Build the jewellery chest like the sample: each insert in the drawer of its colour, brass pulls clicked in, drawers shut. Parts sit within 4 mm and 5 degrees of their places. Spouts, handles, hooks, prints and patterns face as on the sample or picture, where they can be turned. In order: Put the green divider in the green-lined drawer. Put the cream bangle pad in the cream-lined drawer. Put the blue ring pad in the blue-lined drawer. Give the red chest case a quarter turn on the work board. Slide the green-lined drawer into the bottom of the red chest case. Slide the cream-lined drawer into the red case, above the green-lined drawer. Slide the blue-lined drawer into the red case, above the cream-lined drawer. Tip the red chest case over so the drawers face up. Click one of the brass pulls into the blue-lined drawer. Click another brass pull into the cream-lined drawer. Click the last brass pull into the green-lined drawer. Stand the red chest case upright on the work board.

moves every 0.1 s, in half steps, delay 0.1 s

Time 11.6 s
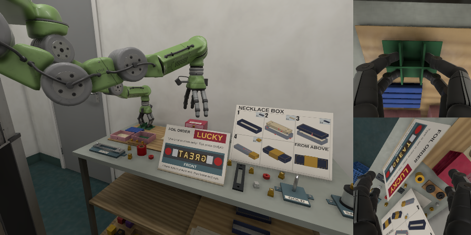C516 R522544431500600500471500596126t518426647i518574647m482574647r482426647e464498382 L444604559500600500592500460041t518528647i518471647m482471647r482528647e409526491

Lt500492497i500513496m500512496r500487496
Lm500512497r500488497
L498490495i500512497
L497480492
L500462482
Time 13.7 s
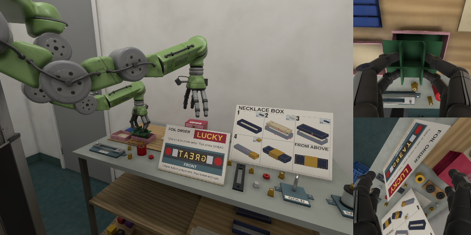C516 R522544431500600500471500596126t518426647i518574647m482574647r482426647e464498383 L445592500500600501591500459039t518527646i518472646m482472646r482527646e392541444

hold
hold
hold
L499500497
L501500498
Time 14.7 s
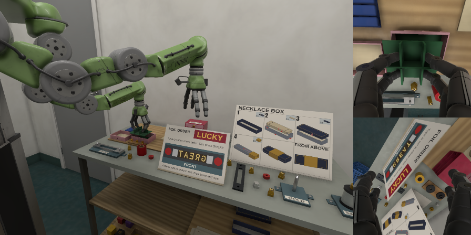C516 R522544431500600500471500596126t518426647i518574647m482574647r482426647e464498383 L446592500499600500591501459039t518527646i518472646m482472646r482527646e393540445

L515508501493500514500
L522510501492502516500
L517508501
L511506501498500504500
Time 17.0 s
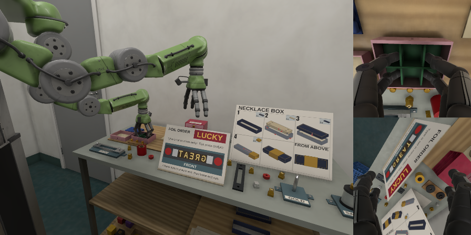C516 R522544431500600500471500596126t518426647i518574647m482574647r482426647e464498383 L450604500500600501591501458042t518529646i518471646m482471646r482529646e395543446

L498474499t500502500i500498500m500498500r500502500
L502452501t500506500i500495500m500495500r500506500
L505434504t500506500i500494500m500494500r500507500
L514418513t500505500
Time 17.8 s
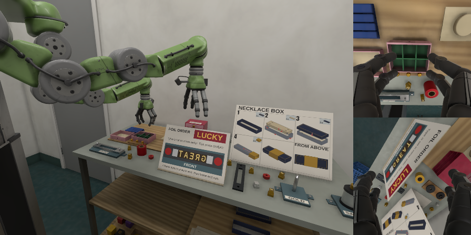C516 R522544431500600500471500596126t518426647i518574647m482574647r482426647e464498383 L457578507500600501591501458056t518536646i518464646m482464646r482536646e403529454

L518470517
L508486506
hold
hold
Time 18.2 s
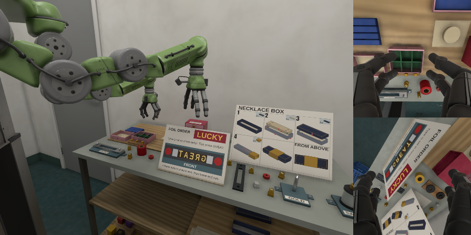C516 R522544431500600500471500596126t518426647i518574647m482574647r482426647e464498383 L460574510500600500591500458057t518537646i518464646m482463646r482536646e406526457

hold
B501499500
B505496500
B513489500
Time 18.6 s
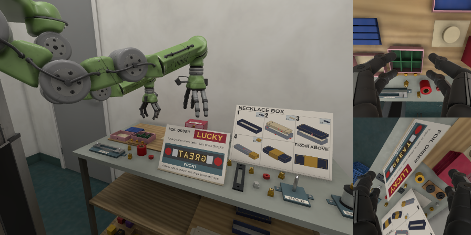C516 R522544431500600500471500596126t518426647i518574647m482574647r482426647e465498382 L460574510500600500591500458057t518537646i518464646m482463646r482536646e407526456

B522481499
B531473499
B538467498
B544462498
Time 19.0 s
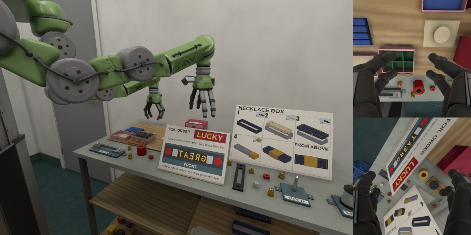C516 R534543426500600500471501596126t518426647i518574647m482574647r482426647e480498375 L473574504500600500591500458057t518537646i518464646m482463646r482536646e422526449

B548459498
B550458499
B549459499
B546461499
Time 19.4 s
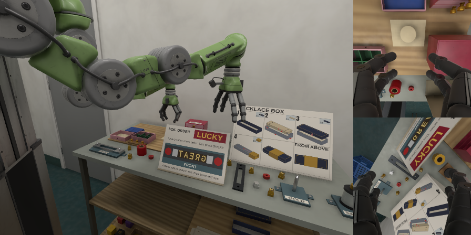C516 R561544413500600500471500596126t518426647i518574647m482574647r482426647e505498364 L499574492500600500591500458057t518537646i518464646m482463646r482536646e447526439

B542464498
B537468499
B529475499
L494498499 B521482499
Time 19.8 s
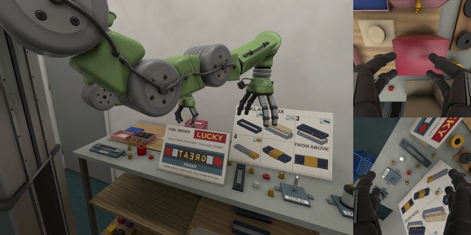C516 R584544403500600500472500596126t518426647i518574647m482574647r482426647e524498355 L523574482500600500590500457057t518537646i518464646m482463646r482536646e467526430

B512490499
hold
hold
hold
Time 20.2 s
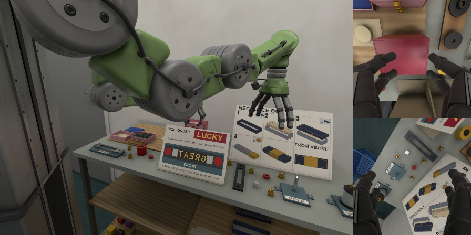C516 R587544401500600500472500596126t518426647i518574647m482574647r482426647e528498353 L526574480500600500590500457057t518537646i518464646m482463646r482536646e470526428

hold
hold
hold
hold
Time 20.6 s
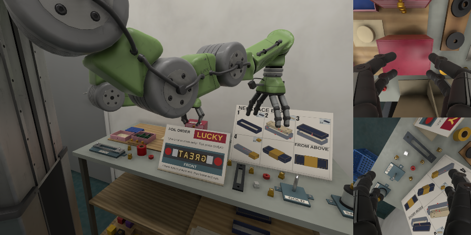C516 R586544402500600500472500596126t518426647i518574647m482574647r482426647e528498354 L525574481500600500590500457057t518537646i518464646m482463646r482536646e470526428

hold
hold
L488496506
L481492513
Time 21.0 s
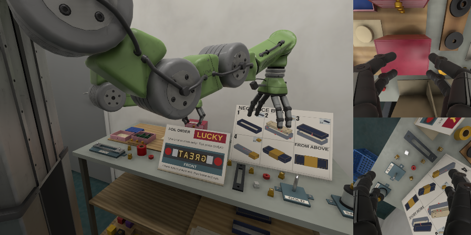C516 R587544401500600500472500596126t518426647i518574647m482574647r482426647e528498354 L525574481500600500590500457057t518537646i518464646m482463646r482536646e470526428

L464490525
L446488539500498500500
L429494553
R497498496 L420502562500498500500e477496525
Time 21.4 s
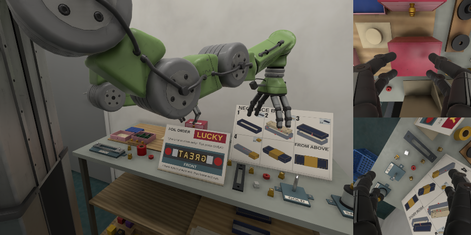C516 R587544401500600500472500596126t518426647i518574647m482574647r482426647e528498354 L515573490500600500591500458057t518537646i518464646m482463646r482537646e466526431

L419518563
L423536559502498501500
L436558547502496501500
L450572536
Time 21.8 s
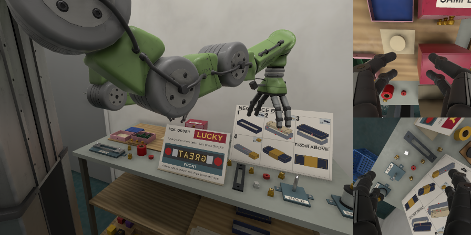C516 R587544401500600500472500596126t518426647i518574647m482574647r482426647e528498353 L500579502500600499591499459057t518537646i518464646m482463646r482537646e461529436

L464576525
L478572514
L488552506
L496532500
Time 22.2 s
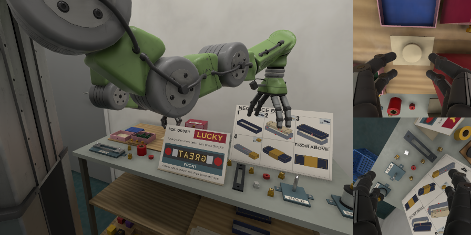C516 R587544401500600500472500596126t518426647i518574647m482574647r482426647e528498353 L493594507500600499592500460057t518537646i518464646m482463646r482537646e460535437

L498512499
L499502497
hold
hold
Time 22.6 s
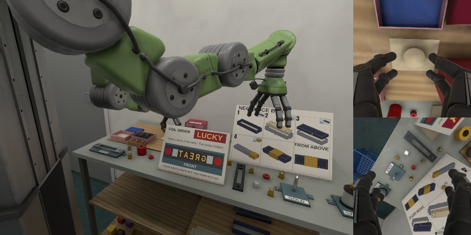C516 R587544401500600500472500596126t518426647i518574647m482574647r482426647e528498353 L493597507500600500592500460057t518537646i518464646m482463646r482537646e459536437

L500504496
L503514495
L503528495
L501538494
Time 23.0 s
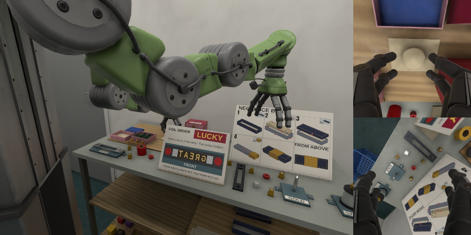C516 R587544401500600500472500596126t518426647i518574647m482574647r482426647e528498353 L494601507500600500592500460057t518537646i518464646m482463646r482537646e460537437

L500536496
L499524497t500498500i500503500m500502500r500497500
L499510497t500492500i500508500m500508500r500492500
Lt500488500i500512500m500512500r500488500
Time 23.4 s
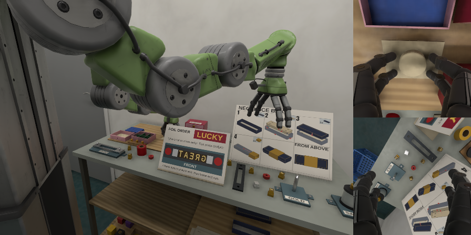C516 R587544401500600500472500596126t518426647i518574647m482574647r482426647e528498353 L494607506500600500592500460055t518536646i518465646m482464646r482535646e460539437

Lt500488500i500512500m500512500r500488500
Lt500498500i500503500m500503500r500497500
Lt500497499i500506499m500504499r500495499
Lt500494498i500510497m500508497r500492497
L499498497t500495498i500508498m500506498r500494498
L499490497i500507498
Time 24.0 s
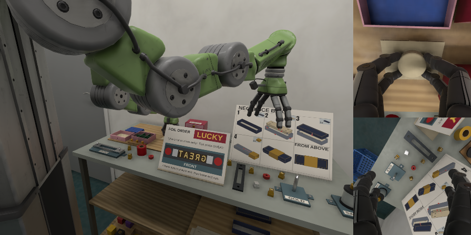C516 R587544401500600500472500596126t518426647i518574647m482574647r482426647e528498353 L494607506500600500592500460038t519527646i518473646m482474646r482526646e460539437

L496480498t500496499e501502503
L487460498
L472440498i500507498
L452428499t500494499i500509498m500506499r500493498
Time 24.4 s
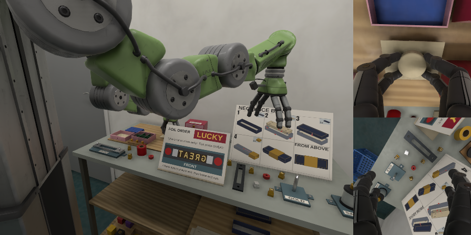C516 R587544401500600500472500596126t518426647i518574647m482574647r482426647e528498353 L491599506500600500592500460038t519527646i518473646m482474646r482526646e458538436

L430430498t500493498i500510497m500508498r500491497
L410442499
L396458500i500511497r500491498
L387478500m500509498
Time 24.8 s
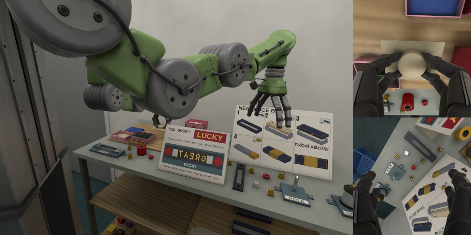C516 R587544401500600500472500596126t518426647i518574647m482574647r482426647e528498353 L471586507501600500592500460037t519526646i518474646m482474646r482525646e451534433

L383492500
L383500500
L384508498
L383512500
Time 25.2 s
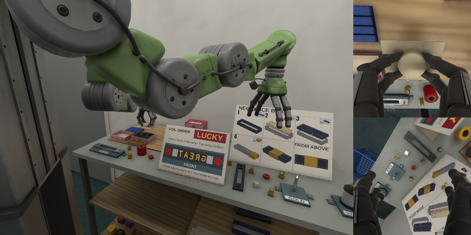C516 R587544401500600500472500596126t518426647i518574647m482574647r482426647e528498354 L449587507501600500592499460037t519527646i518474646m482475646r482525646e444535431

L384518498
L384520498
L388524498
L399522499
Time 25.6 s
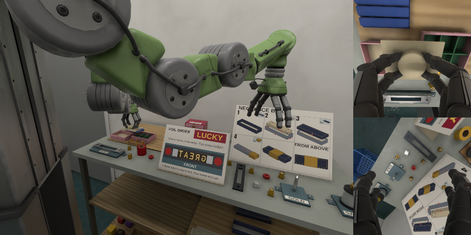C516 R587544401500600500472500596126t518426647i518574647m482574647r482426647e528498353 L424592507501600500592499460037t519527646i518474646m482475646r482525646e437537432

L414520499
L440514500
L463508498
L484502497t500495499i500508498m500506499r500494499
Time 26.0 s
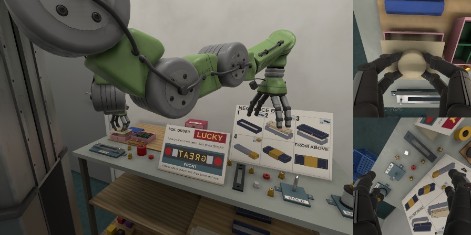C516 R587544401500600500472500596126t518426647i518574647m482574647r482426647e528498353 L410595507501600500592499460037t519527646i518474646m482475646r482525646e432538434

Lt500496499i500506498m500504499r500496499
hold
hold
L498500499
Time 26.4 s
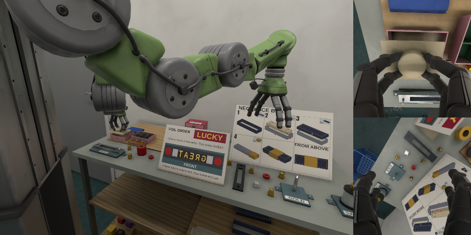C516 R587544401500600500472500596126t518426647i518574647m482574647r482426647e528498353 L410595507500600500592500460037t519527646i518473646m482474646r482526646e432538434

hold
L501500498499500502500
L504500500497500505500
L508504502496500509500
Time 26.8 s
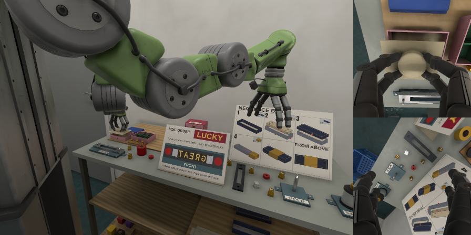C516 R587544401500600500472500596126t518426647i518574647m482574647r482426647e528498354 L410596508498600499592501460037t519527646i518473646m482474646r482526646e433539434

L511510505493500514500
L513512506491500514500
L511510505496500509500
L508506502
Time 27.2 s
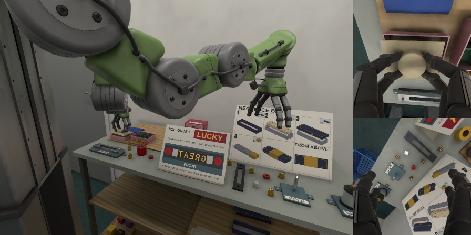C516 R587544401500600500472500596126t518426647i518574647m482574647r482426647e528498353 L413598509490599494591507460037t519527646i518473646m482474646r482526646e435539437

L507504499502500496500
L504506497503500493500
L499506497506500492500
L497508496507500490500
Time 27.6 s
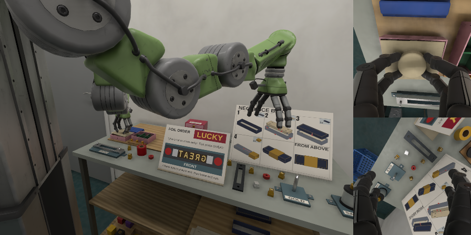C516 R587544401500600500472500596126t518426647i518574647m482574647r482426647e528498353 L414600509493600496591505460037t519527646i518473646m482474646r482526646e434539436

L497510496506500487500
L497516496505500489500
L496522498
L497522496
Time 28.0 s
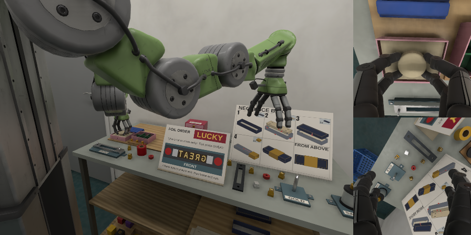C516 R587544401500600500472500596126t518426647i518574647m482574647r482426647e528498353 L414604509500600499592500460037t519527646i518473646m482474646r482526646e433541435

L499516497
L499508497503500499500
Le499520502
Le500518504
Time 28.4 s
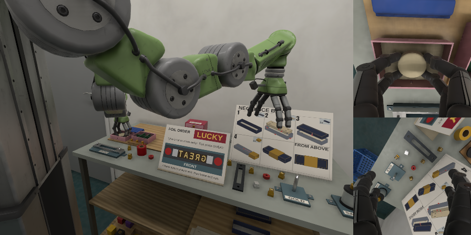C516 R587544401500600500472500596126t518426647i518574647m482574647r482426647e528498353 L414606509500600500592500460038t519527646i518473646m482474646r482526646e433543434

Li501507499m501505499r501494499e499512506
Lt499494498i501509498m501506498r501493498
Lt500497499i500504499m500503499r500496499e500508504
Lt501500500i500500499m500500501r500501500
L499496497t500501500i500499500m500499500
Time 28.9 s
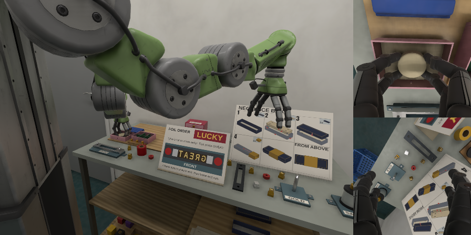C516 R587544401500600500472500596126t518426647i518574647m482574647r482426647e528498353 L414606509500600500592500460038t519527646i518473646m482474646r482526646e433544434

Lt500502500i500498500m500498500r500502500
L499494497t500503500i500498500m500498500r500502500
L498484499t500503500i500497500m500497500r500503500
L500468500500504500500t500507500i500493500m500492500r500508500
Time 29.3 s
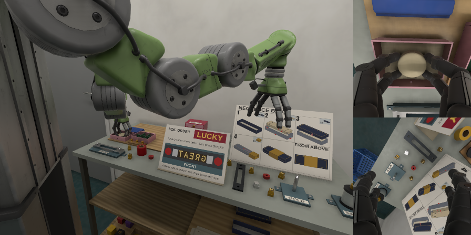C516 R587544401500600500472500596126t518426647i518574647m482574647r482426647e528498353 L414605509500600500592500460044t519530646i518470646m482472646r482529646e433543434

L501452503498508499500i500493501
L505444509498518499500m500494501r500506501
Re501498503 L508444519500534500500t500502501e499484526
L512456530500550500500m500498500
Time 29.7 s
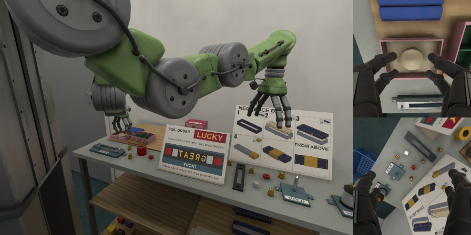C516 R587544401500600500472500596126t518426647i518574647m482574647r482426647e528498353 L415596511500600500587500451056t519536646i518464647m482464646r482536646e433539437

L517470539500564500500m500499500r500501500
L519484544500572500500t499505500i500494500m500494500r500505500
L521494545500576500500t499511500i500489500m500489500r500511500
L520500547501578498500t500516500i500484500m500484500r500516500
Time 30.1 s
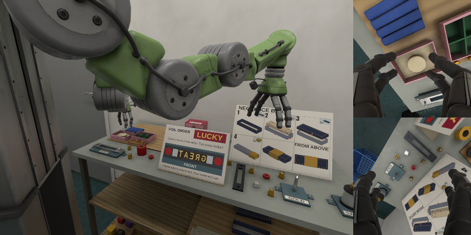C516 R587544401500600500472500596126t518426647i518574647m482574647r482426647e528498353 L419590521500600499548500412067t518541647i518459647m482459647r482541647e433537446

L521502545501578498500t500514500i500486500m500486500r500514500
L519506544502576501500
L519510544502576501500
L519516540501570498500
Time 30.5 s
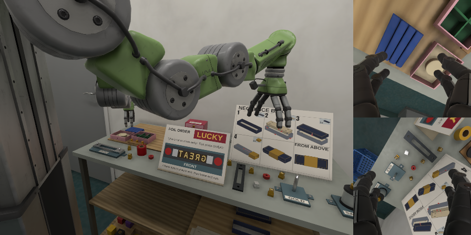C516 R587544401500600500472500596126t518426647i518574647m482574647r482426647e528498353 L423592530500600499500499400093t518555647i518446647m482446647r482554647e434535455

L515520534501558498500
L509522522502542501500
L506518512503524499500
L503512504503512499500
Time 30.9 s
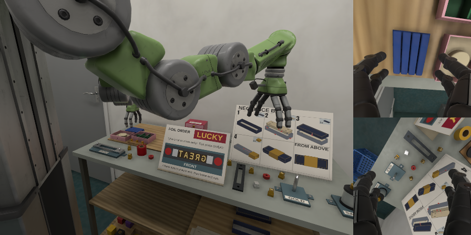C516 R587544401500600500472500596126t518426647i518574647m482574647r482426647e528498353 L426597537500600499461499408094t518555647i518445647m482445647r482554647e435534461

hold
hold
hold
hold
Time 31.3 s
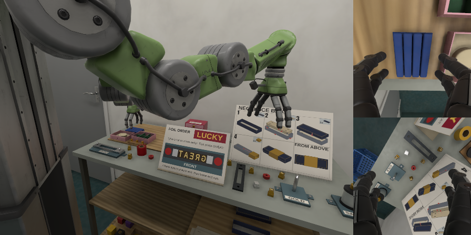C516 R587544401500600500472500596126t518426647i518574647m482574647r482426647e528498353 L426598538500600500459500409094t518555647i518445647m482445647r482554647e435534461

L498506499
L496516498
L496528498
L498536499
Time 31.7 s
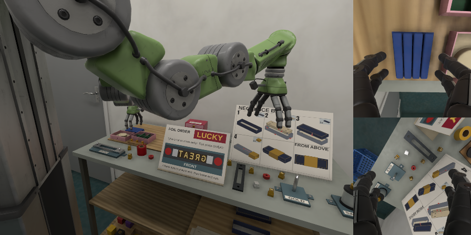C516 R587544401500600500472500596126t518426647i518574647m482574647r482426647e528498353 L426602538500600500460500409094t518555647i518445647m482445647r482554647e435535461

L499532497
L499520497t500496500i500502500m500502500r500498500
L497508496t500491500i500508500m500508500r500493500
Lt500488500i500511500m500511500r500489500
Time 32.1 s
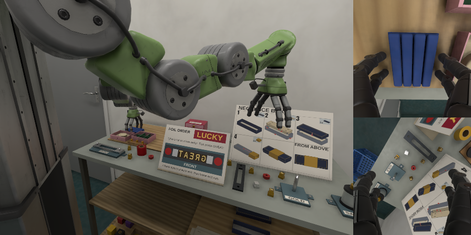C516 R587544401500600500472500596126t518426647i518574647m482574647r482426647e528498353 L426607538500600500459500409084t518549647i518450647m482449647r482551647e435536461

Lt500499500i500502500m500502500r500498500
Lt500498500i500506500m500506500r500494500
Lt500494500i500511500m500511500r500490500
Lt500492500i500513500m500512500r500488500
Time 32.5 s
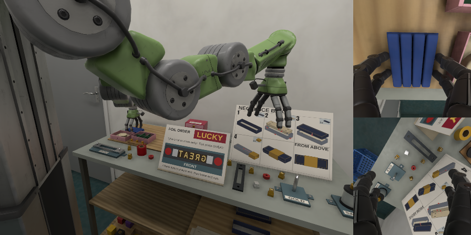C516 R587544401500600500472500596126t518426647i518574647m482574647r482426647e528498353 L426607538500600500460500409079t518547647i518453647m482453647r482547647e435536461

Li500511500
L502490496
L506482496
L521468497
L539456496
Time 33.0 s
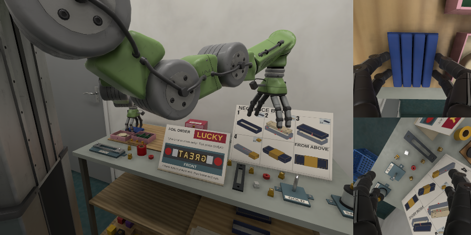C516 R587544401500600500472500596126t518426647i518574647m482574647r482426647e528498353 L427605538500600500460500409077t518547647i518454647m482454647r482547647e436536461

L566452496
L588454497
L604464496
L611478495
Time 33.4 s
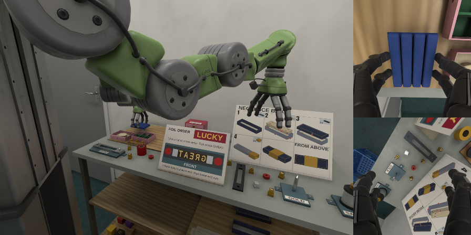C516 R587544401500600500472500596126t518426647i518574647m482574647r482426647e528498353 L446594538500600500460500409077t518547647i518454647m482454647r482547647e444534460

L613488496
L614490498
L613496496
L613500496
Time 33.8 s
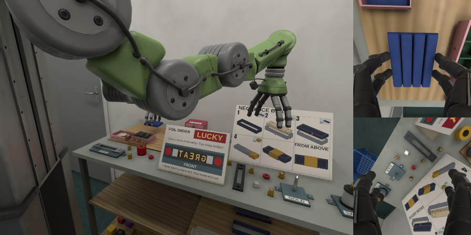C516 R587544401500600500472500596126t518426647i518574647m482574647r482426647e528498353 L467593537500600500460500409077t518547647i518454647m482454647r482547647e454530461

L613506496
L613510496
L599512496
L581512496
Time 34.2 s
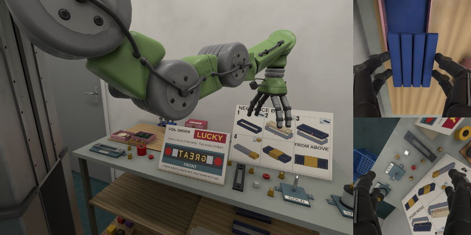C516 R587544401500600500472500596126t518426647i518574647m482574647r482426647e528498353 L494596537500600499460499409077t518547647i518454647m482454647r482547647e466525465

L555510497
L530508497
L512504494
hold
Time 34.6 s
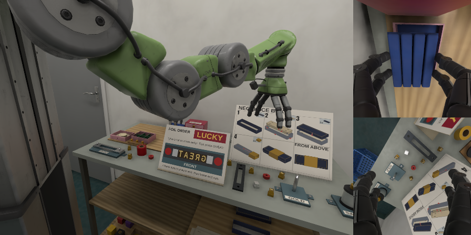C516 R587544401500600500472500596126t518426647i518574647m482574647r482426647e528498353 L503598537500600500460500409077t518547647i518454647m482454647r482547647e471522467

hold
L497496496
hold
L499498493504500502500
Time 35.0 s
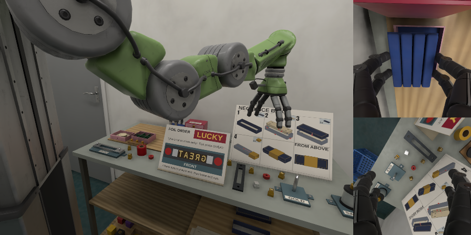C516 R587544401500600500472500596126t518426647i518574647m482574647r482426647e528498353 L503598537500600500460500409077t518547647i518454647m482454647r482547647e471522467

L498500490507500503500
L499502484513500506500
L500504480516500508500
L500506480513500506500
